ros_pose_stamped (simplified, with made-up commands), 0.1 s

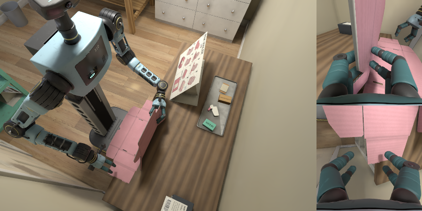R 280 -351 43, 35 1 -94, 94 1 35, 63, tips 18 -40 132, 19 40 131, -19 40 131, -19 -40 131. L 428 -9 98, 25 -95 -16, -96 -26 5, 2, tips 18 11 128, 19 -7 127, -19 -10 130, -19 8 129. Base. Camera 609 -398 1113, -19 43 -89, 91 41 0
right_pose: {position: {x: 0.2803, y: -0.3513, z: 0.0428}, orientation: {x: 0.690, y: 0.701, z: 0.127, w: 0.125}}
right_gripper: {position: 0.0634}
right_thumb: {thumb_x: 0.0185, thumb_y: -0.0397, thumb_z: 0.1315}
right_index: {index_x: 0.0186, index_y: 0.0400, index_z: 0.1309}
right_middle: {middle_x: -0.0186, middle_y: 0.0396, middle_z: 0.1311}
right_ring: {ring_x: -0.0186, ring_y: -0.0397, ring_z: 0.1315}
left_pose: {position: {x: 0.4282, y: -0.0091, z: 0.0978}, orientation: {x: 0.613, y: -0.451, z: 0.504, w: 0.408}}
left_gripper: {position: 0.0016}
left_thumb: {thumb_x: 0.0181, thumb_y: 0.0110, thumb_z: 0.1279}
left_index: {index_x: 0.0186, index_y: -0.0068, index_z: 0.1266}
left_middle: {middle_x: -0.0186, middle_y: -0.0095, middle_z: 0.1303}
left_ring: {ring_x: -0.0186, ring_y: 0.0077, ring_z: 0.1288}
base: {forward: 0.0000, left: 0.0000, turn_left: 0.000}

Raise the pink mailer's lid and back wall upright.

right_pose: {position: {x: 0.2803, y: -0.3514, z: 0.0428}, orientation: {x: 0.690, y: 0.701, z: 0.127, w: 0.125}}
right_gripper: {position: 0.0640}
right_thumb: {thumb_x: 0.0185, thumb_y: -0.0398, thumb_z: 0.1315}
right_index: {index_x: 0.0186, index_y: 0.0403, index_z: 0.1310}
right_middle: {middle_x: -0.0186, middle_y: 0.0400, middle_z: 0.1311}
right_ring: {ring_x: -0.0186, ring_y: -0.0401, ring_z: 0.1315}
left_pose: {position: {x: 0.4288, y: -0.0097, z: 0.0965}, orientation: {x: 0.616, y: -0.448, z: 0.503, w: 0.408}}
left_gripper: {position: 0.0193}
left_thumb: {thumb_x: 0.0181, thumb_y: 0.0230, thumb_z: 0.1299}
left_index: {index_x: 0.0186, index_y: -0.0188, index_z: 0.1286}
left_middle: {middle_x: -0.0186, middle_y: -0.0225, middle_z: 0.1303}
left_ring: {ring_x: -0.0186, ring_y: 0.0217, ring_z: 0.1298}
base: {forward: 0.0002, left: 0.0000, turn_left: 0.000}
